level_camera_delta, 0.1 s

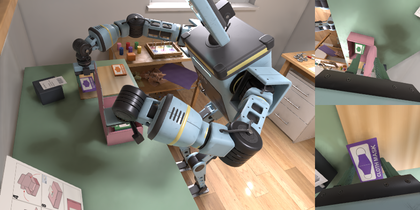R -309 708 961, 1 100 0, 91 -1 41, 72. L -72 532 514, -18 85 49, -94 0 -35, 40. Base. Camera 760, 7 65 76, 99 -10 0

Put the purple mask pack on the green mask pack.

R502472500500500500491 B500500500
